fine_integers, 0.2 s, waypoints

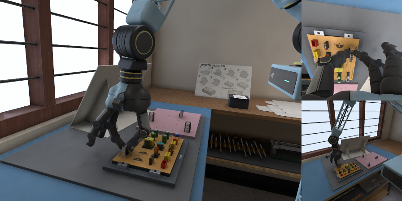R 584 348 76, 5 -1 -100, 99 10 5, 5, tips 0 -15 176, 30 95 176, 0 13 178, -30 95 177. Base. Camera 346 827 330, 33 -92 -23, -94 -35 6
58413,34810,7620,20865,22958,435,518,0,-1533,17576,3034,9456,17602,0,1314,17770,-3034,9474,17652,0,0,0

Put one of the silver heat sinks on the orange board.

58401,34835,7607,20865,22962,438,0,0,-1233,17476,3034,9479,17566,0,914,17670,-3034,9466,17659,8,0,3
